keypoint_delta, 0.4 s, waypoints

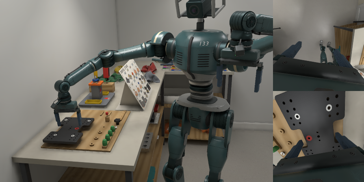R -385 604 1289, 6 100 0, -98 6 18, 110. L 325 281 846, 0 100 0, -81 0 58, 110. Base. Camera 673, -1 32 95, 100 4 0

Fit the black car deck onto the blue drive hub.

R498503514500496476500501476 L500500500 B500500500
